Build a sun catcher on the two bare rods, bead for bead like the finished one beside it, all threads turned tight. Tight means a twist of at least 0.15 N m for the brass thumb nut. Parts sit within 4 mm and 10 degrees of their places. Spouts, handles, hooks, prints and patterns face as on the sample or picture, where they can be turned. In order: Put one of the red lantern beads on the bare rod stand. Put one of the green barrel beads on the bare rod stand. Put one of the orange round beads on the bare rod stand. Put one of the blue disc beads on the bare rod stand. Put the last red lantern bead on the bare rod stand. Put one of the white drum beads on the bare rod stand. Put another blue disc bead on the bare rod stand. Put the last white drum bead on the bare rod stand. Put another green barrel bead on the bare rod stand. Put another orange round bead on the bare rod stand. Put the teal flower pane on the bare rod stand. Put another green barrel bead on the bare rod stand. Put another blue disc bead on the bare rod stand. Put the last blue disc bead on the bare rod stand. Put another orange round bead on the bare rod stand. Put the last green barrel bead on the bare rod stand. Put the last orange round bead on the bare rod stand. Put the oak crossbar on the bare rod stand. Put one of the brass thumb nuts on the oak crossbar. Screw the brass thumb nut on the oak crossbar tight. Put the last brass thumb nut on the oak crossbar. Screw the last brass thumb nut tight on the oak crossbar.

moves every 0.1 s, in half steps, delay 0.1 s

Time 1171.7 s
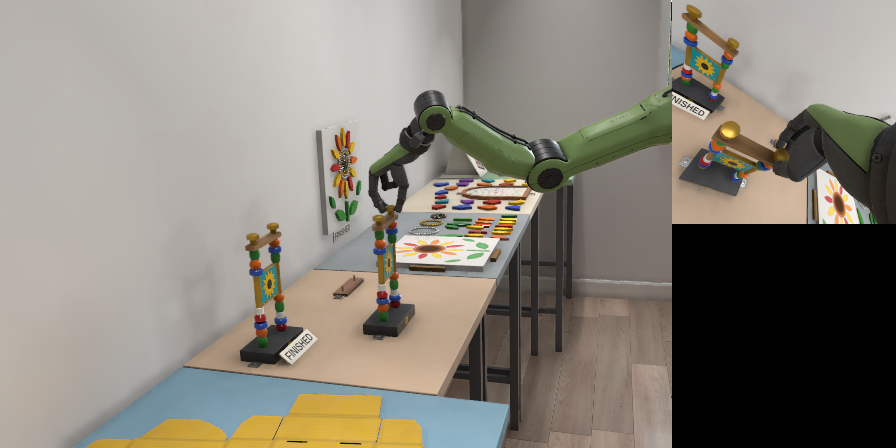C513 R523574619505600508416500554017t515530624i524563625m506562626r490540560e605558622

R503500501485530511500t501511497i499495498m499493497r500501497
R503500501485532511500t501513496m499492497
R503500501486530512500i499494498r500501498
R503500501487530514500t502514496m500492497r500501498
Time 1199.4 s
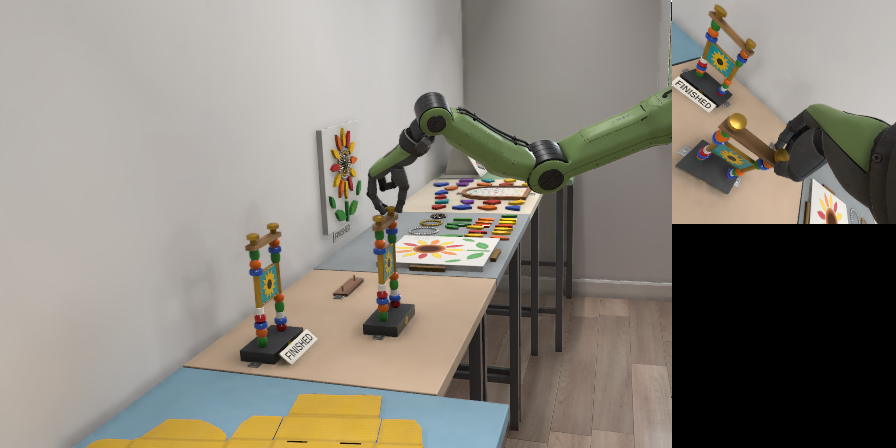C513 R523575618507599515410500544016t512531624i525561625m506562625r490540560e605559622

R502498503484530509500t508530487i497487495m499485493
R502498503488526507500t509530488r500501498
R502498503494516506500r500501499
Rt511529488r500501499
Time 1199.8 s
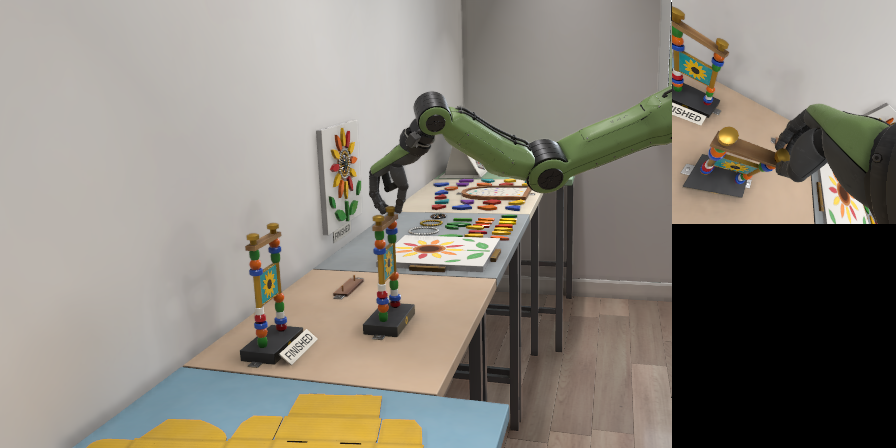C513 R523575618503600504421500561014t510532624i524560625m505562625r490542557e605559622

R503498501500502500500
hold
R501498502498502501500t513529487r500501499
R504498503496512505500
R504498503491522508500
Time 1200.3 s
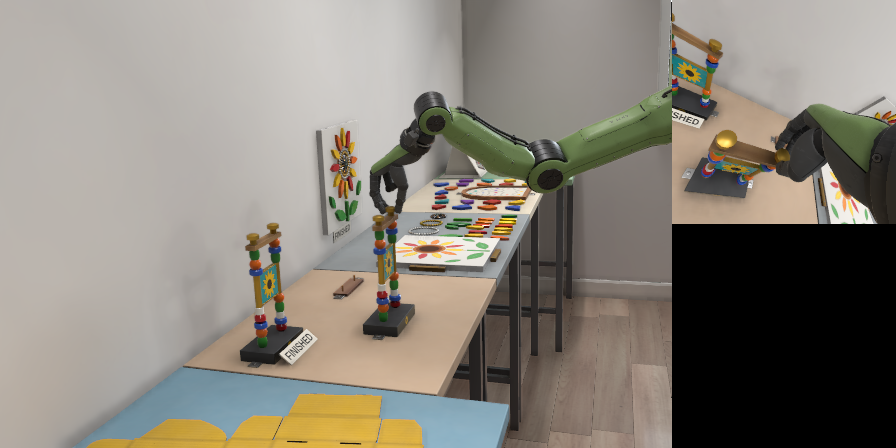C513 R523575618503600503422500562014t511532624i524560625m505562625r490543556e605559622

R504498503488528511500
R505498504486530512500
R505498504487530514500t513529488i497486495
R505498504489528513500
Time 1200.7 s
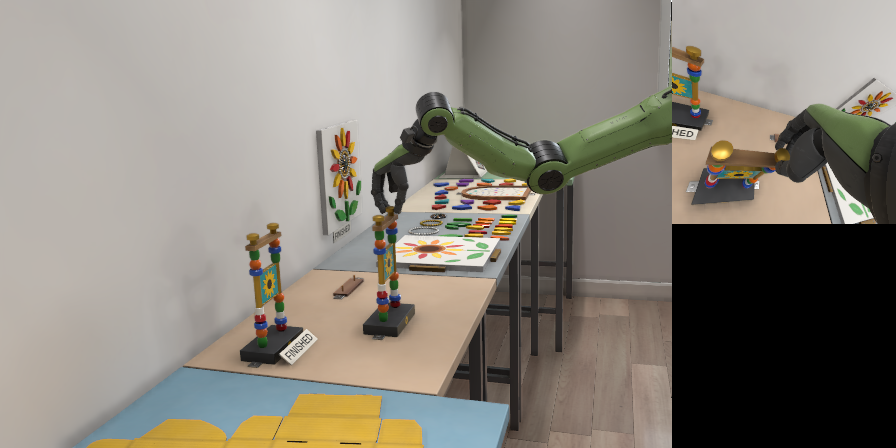C513 R523575619495600495435500576014t512532624i524561625m505562625r490543555e606560624

R506500503490528515500
R505500502490526515500
R503500501490524515500
R503500501492518514500t514529488i496484494m500487494
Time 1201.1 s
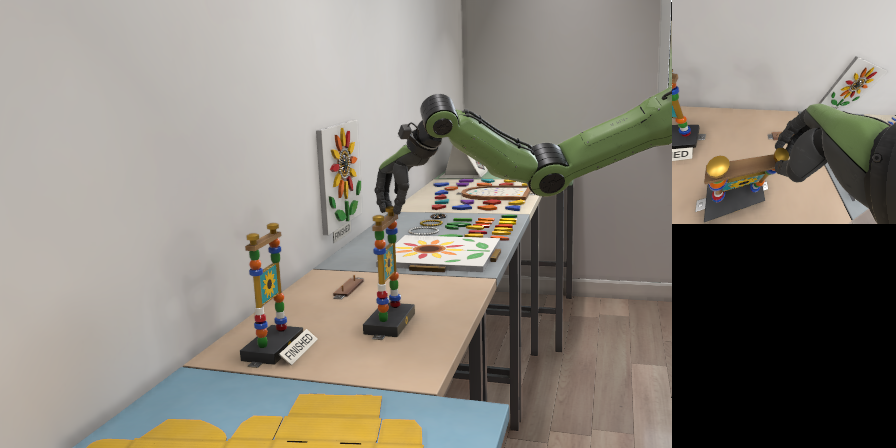C513 R524575619483598490450500586014t512532624i525562626m505561625r490543555e607562625

R503500501496512509500
hold
hold
R500498500t512523492i498487495m500490496
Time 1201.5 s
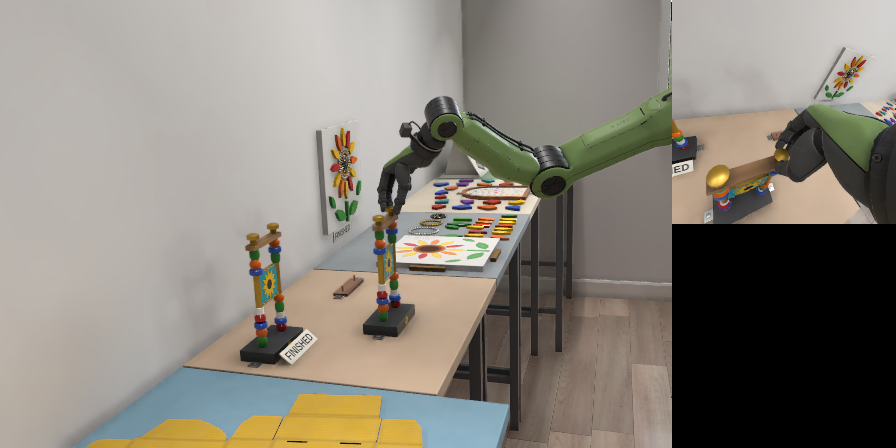C513 R524575619478597489455500589015t512532624i524562626m506561625r490543555e608563626

R500496500t504508498i499496499m500496499
Rt500499500i500501500m500501500
R500498500500498500500t500498500i499503500m500502500
R499500498505490493500t501498500i500503500m500503500
R497500499509478483500t501497500i500504500m500504500
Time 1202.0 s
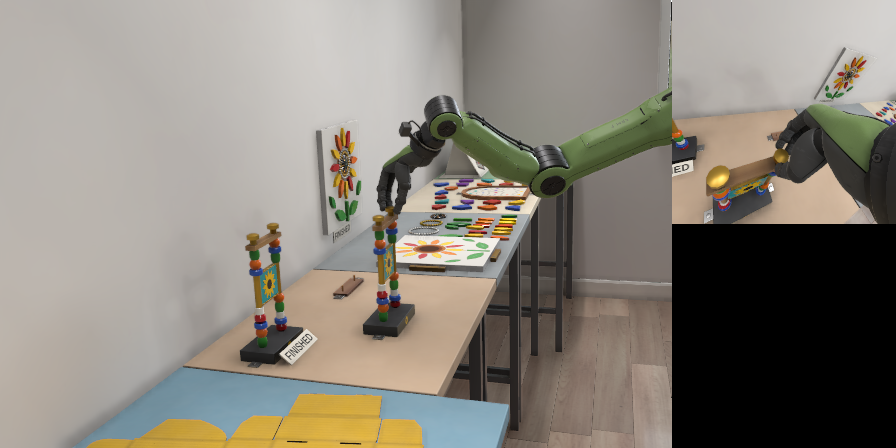C513 R524574619481598490451500587021t512529624i524565626m506565625r490543555e607562626

R496502497512472480500t502493500i500506500m500508500r500498504
R496502497513468481500t502494500m500505500r500497506
R498500497513468483500t502497500r500498508
R499498498513466483500
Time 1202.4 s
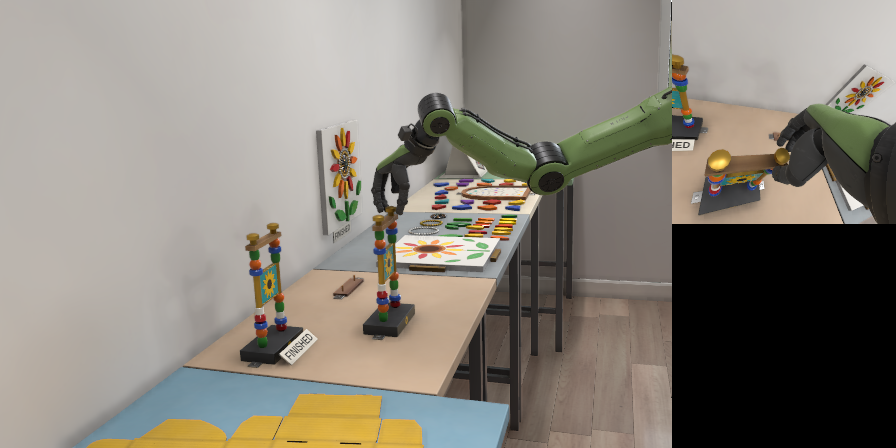C513 R523575619494600495435500576032t514523624i524570626m506570625r490540561e606560623

R496498497514466485500t501500500r500500504
R496500497515466487500
R498500497516466488500r500500502
R498500497516466488500m501500500
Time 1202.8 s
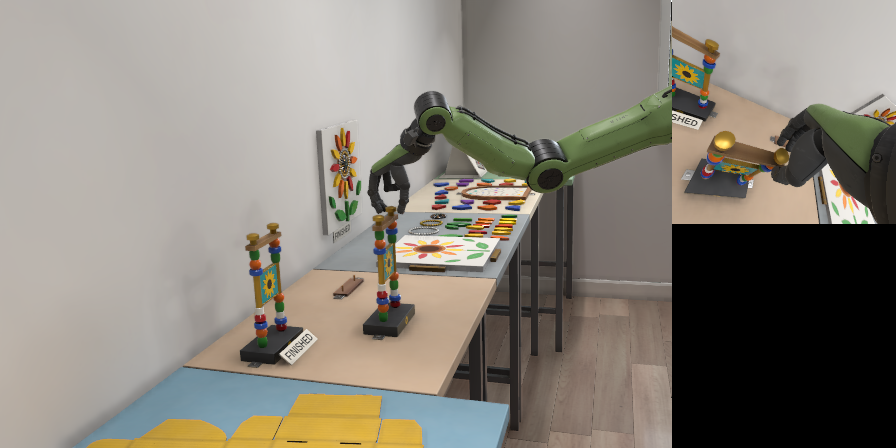C513 R523575619504600506419500558032t515523624i524571626m506570625r490540565e605559622

R500500496517466490500
R500500496517468490500
R500500496517468493500
R500500496517470493500
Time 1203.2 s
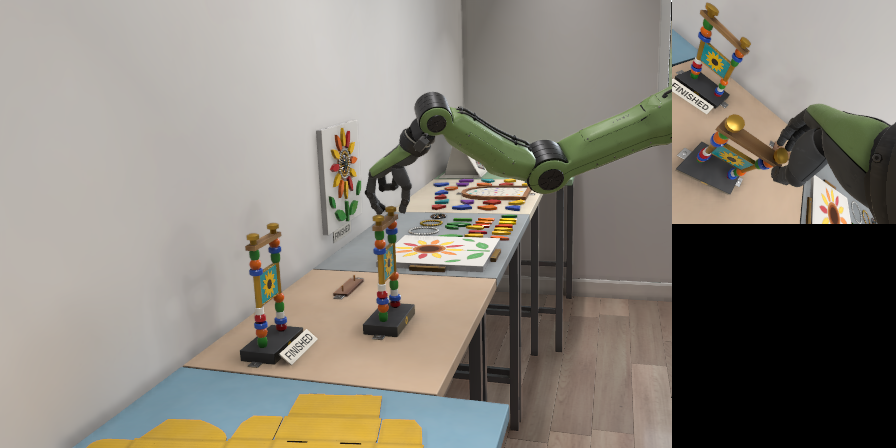C513 R523575619508598520407500538033t515523624i524571626m507570625r490541566e605559622

R500500496516472496500
R500500496514476497500
R501500497508486498500
hold
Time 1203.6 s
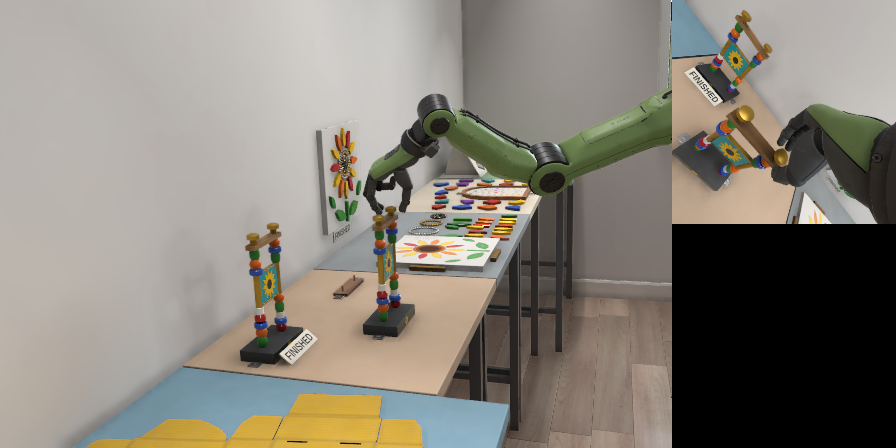C513 R523575618507595530402500522033t515523624i524571626m507570625r490541566e606560622

hold
Rt500503500i500494499m500496500
Rt500504500m500495500
Ri500494500
Rt500503500i500496500m500495500
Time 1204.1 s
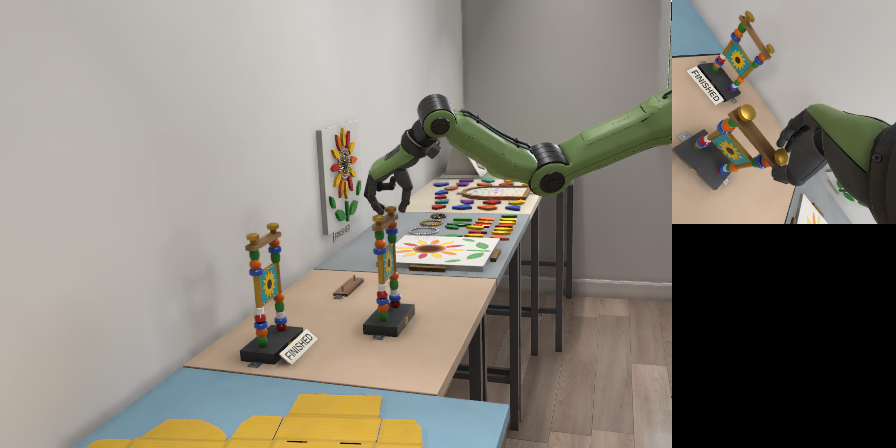C513 R523575618507595530402500522025t515526624i524565625m507566625r490541566e606560622

Rt500503500i500496500m500495500
Rt500503500i500499500m500495500
Rt500504500m500501500
Rt501504499i499497499m499497499
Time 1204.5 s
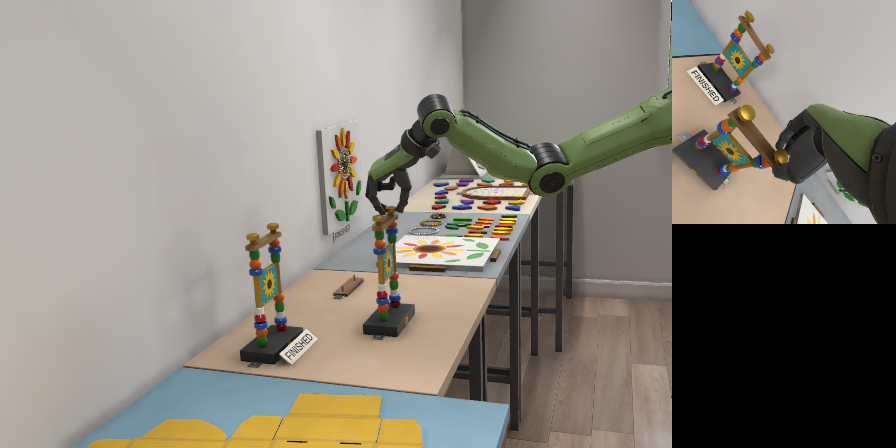C513 R523575618507595530402500522020t515529624i524563626m507564626r490541566e606560622

Rt502515496i498491497m499491496r500500498
Rt503524491i498486495m499486494r500500497
R500500500498502501500t502519493i498488496m500489495
R501498502492512502500t502518494i498490497m500491496r500500497
R501498502484524504500i498490497r500500497
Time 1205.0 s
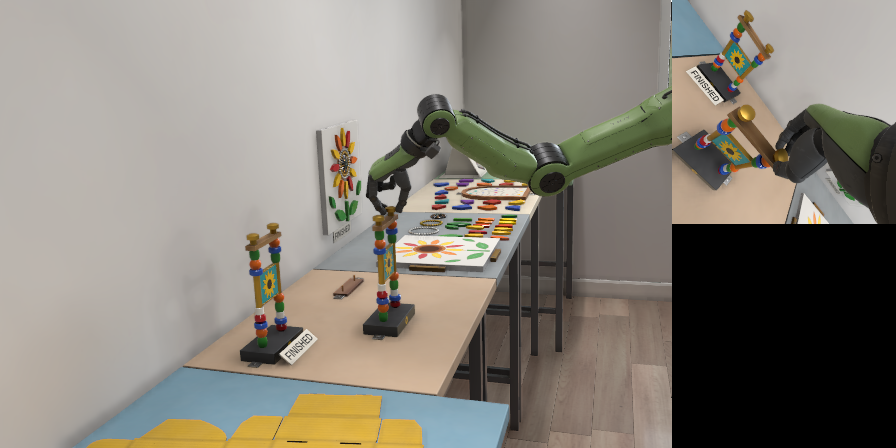C513 R523575618507596528403500525016t515530624i524562625m507562625r490541563e606560622

R502498503481532506500
R502498503482534508500t503521492i498489496m499489495r500500497
R503498505482534508500t504524491i498488496m499487494
R503498505483534510500t506526490i498487496m499486494r500501497
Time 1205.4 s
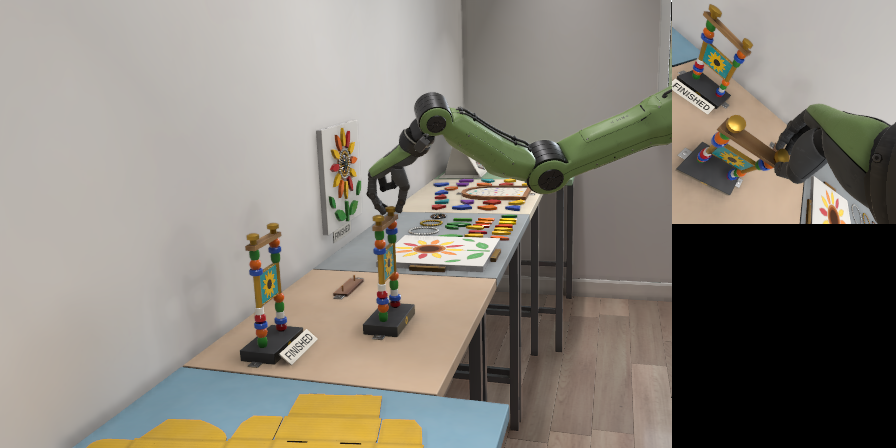C513 R523575618507599513411500547016t512531623i524561625m506562625r490541559e605559622

R502498503484530509500t507526490
R504498503489526509500t508526490m499486494r500501498
R504498503493516504500t509526490i497489495r500501498
hold
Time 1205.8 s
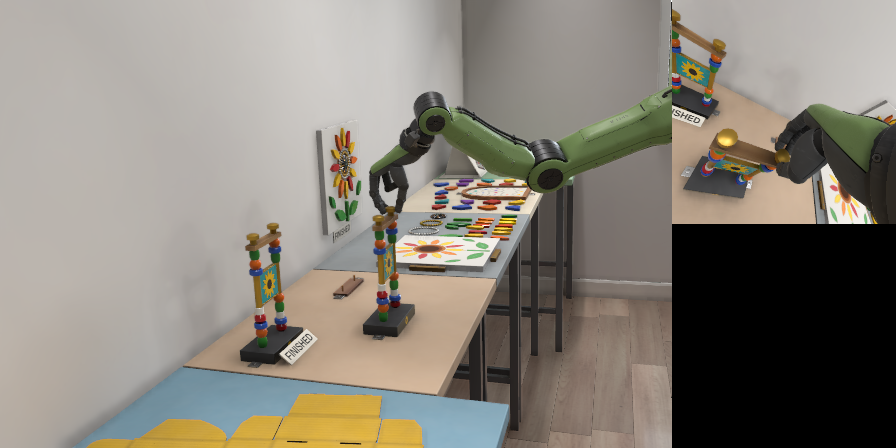C513 R523575618503600504421500561014t510531623i524559625m506562625r490542557e605559622

R503498501500502500500t511526490r500501499
hold
hold
R504498503496512505500
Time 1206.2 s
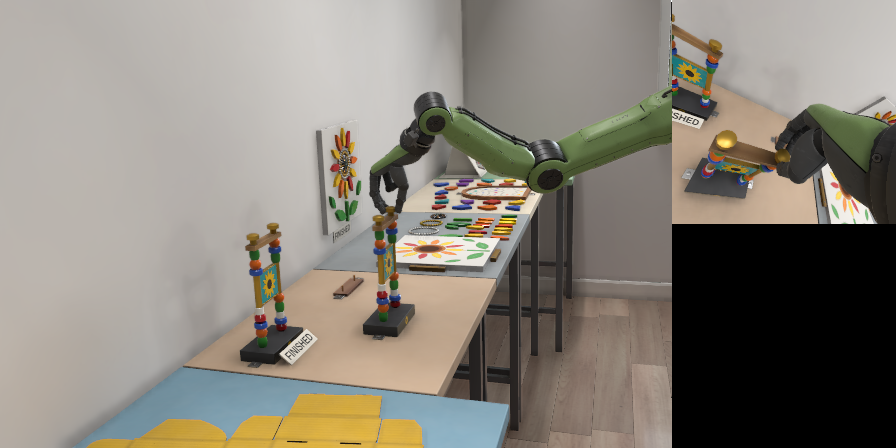C513 R523575618503600504421500562015t510531623i524560625m506562625r490543556e605559622

R504498503491522508500t513526490i497488496
R505498504488528511500
R506498503488530511500
R505498502487530514500i497486494
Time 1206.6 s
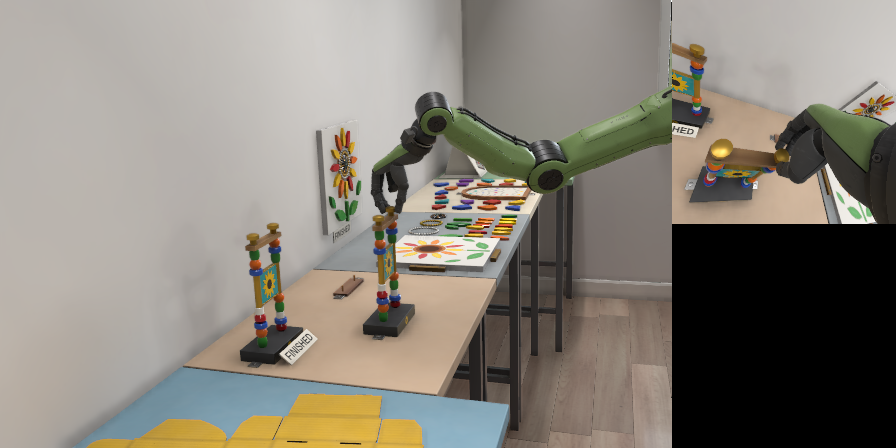C513 R523575619495600495435500576014t510532623i524561625m506561625r490543556e606559623

R505498502487528514500
R504498500490526515500t515526489
R504500500490526515500
R506500499490524515500
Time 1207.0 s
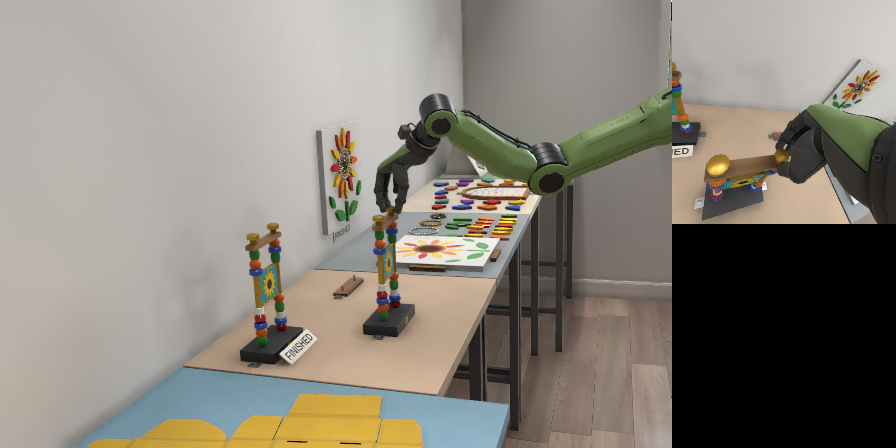C513 R524575619485598490448500585014t510532623i524562625m506560624r490543556e607561625

R503500498492520514500
Rt516525490i497483493
hold
hold
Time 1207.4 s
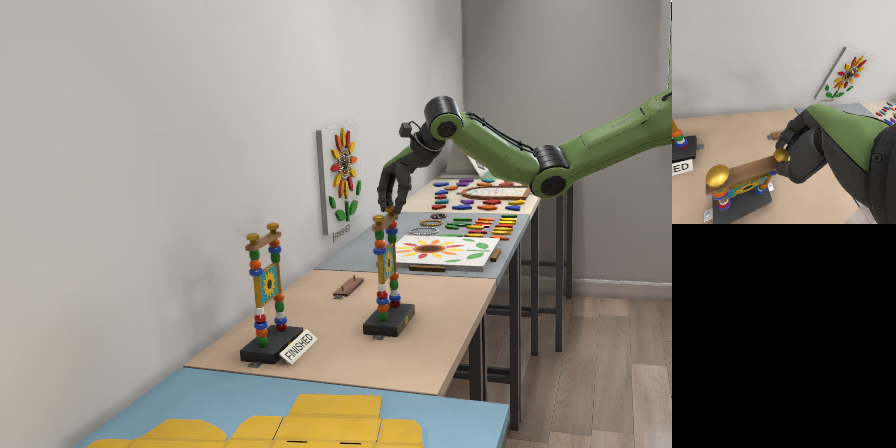C513 R524575619478597489455500589014t511532623i524562625m506561624r490543556e608562626

R499498498t508513496i498491497m500494497
R499496498t499500500i499500500m500499500
Rt500499500i500502500m500501500
R501494497t500498500i500503500m500502500
R501484497t501497500i500503500m500503500
R500468500500496500500t502492500i500507500m500508500r500499502
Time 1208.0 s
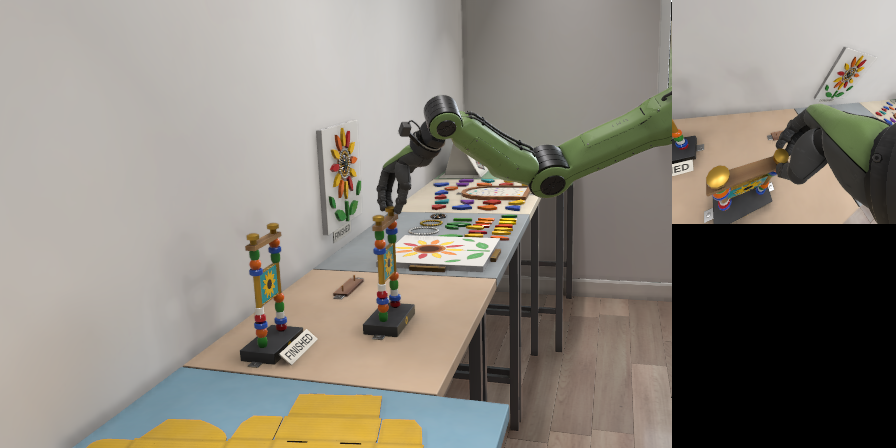C513 R524574619478597488455500589020t510530623i524565625m506564625r490543556e607562626

R500448500501494502500t503485501i500514500m500517500r500498506
R502432499500494504500m501514500r500498508
R502432499496502514500t502492501m501508500r500498506
R504442500492512523500t502497500r500499504
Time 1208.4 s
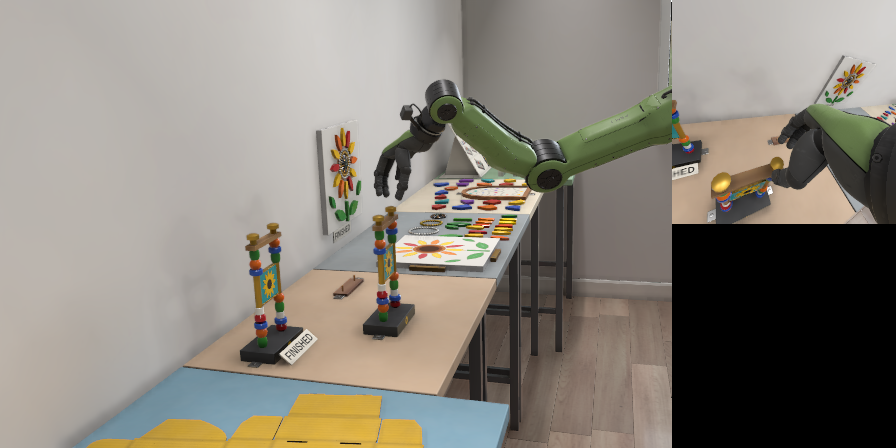C513 R524561618474596487453499588049t513515624i524579626m506580625r490540563e605557626

R505460502488520527500r500500503
R507474501488522527500t501500500
R505482502490520526500
R504486500490516524500
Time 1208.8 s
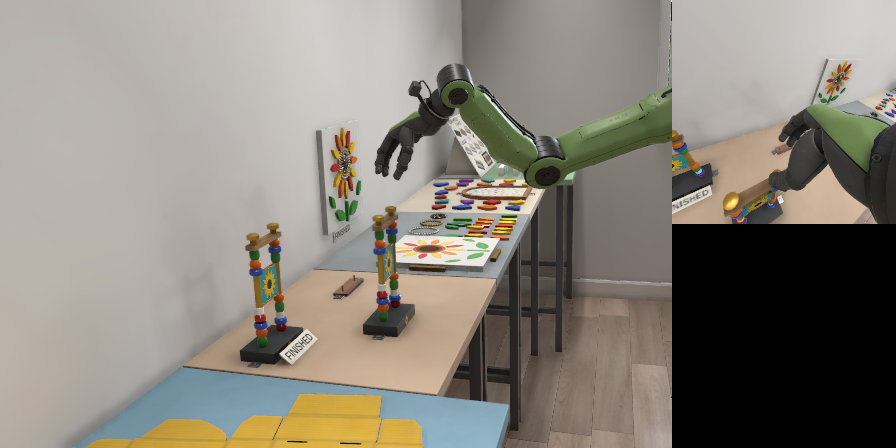C513 R524554619454587485466499594050t515514624i524579626m506580625r490540566e607559630

R504488500492512518500
R503494498494508510500
R502496499496504505500
hold
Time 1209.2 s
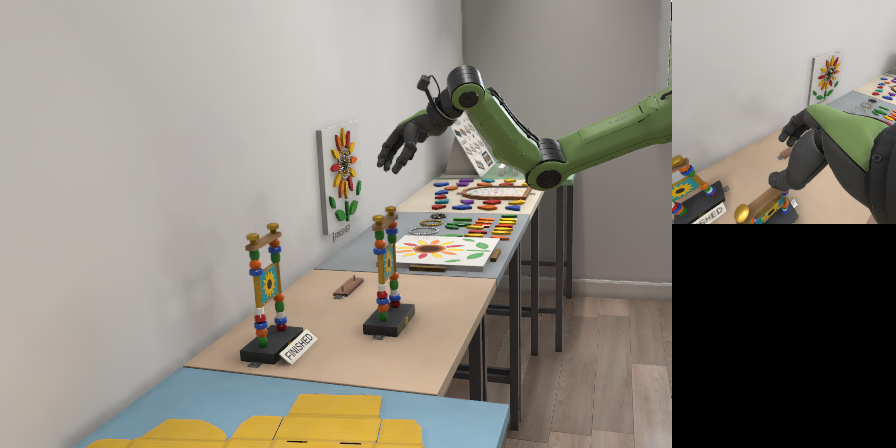C513 R524553619445582484473500596050t515514624i524579626m506580625r490540566e608559631

R500500500500500500500
hold
hold
hold
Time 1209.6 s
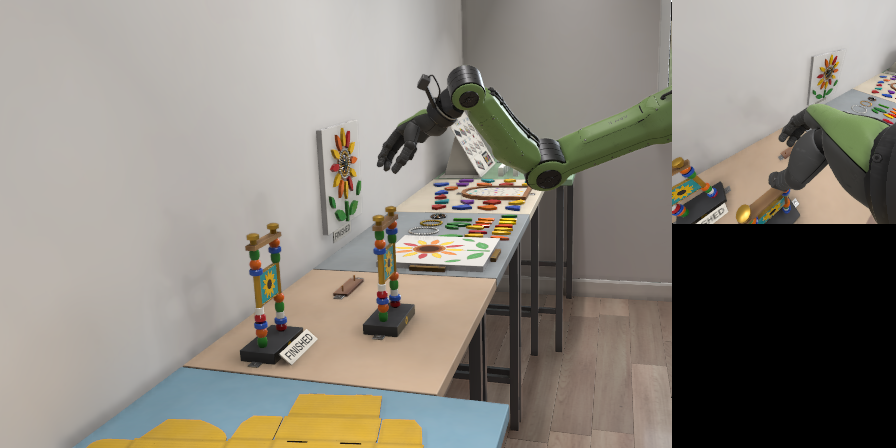C513 R524553619445582484473500596050t515514624i524579626m506580625r490540566e608559631

hold
hold
hold
hold
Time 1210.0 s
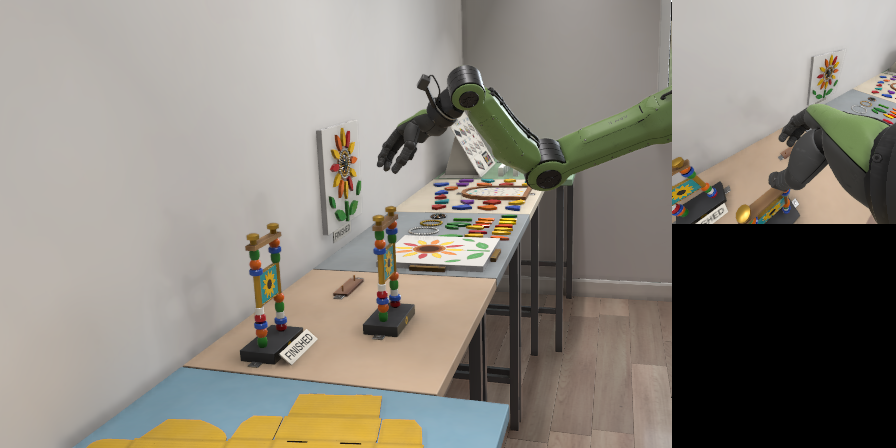C513 R524553619445582484473500596050t515514624i524579626m506580625r490540566e608559631

done
